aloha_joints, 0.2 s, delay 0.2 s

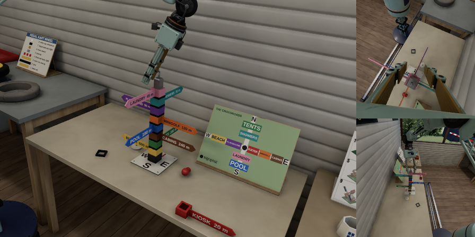R joints 54 49 72 6 83 16, 536 -639 437, -15 37 -92, 95 32 -2, 66. Torso joints 239. Camera -446 -1371 839, 78 45 -44, 53 -84 8
[0.943, 0.848, 1.250, 0.102, 1.447, 0.271, 0.37, 0.239]

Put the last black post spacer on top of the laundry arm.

[0.829, 0.735, 1.498, -0.017, 1.310, 0.129, 0.37, 0.239]
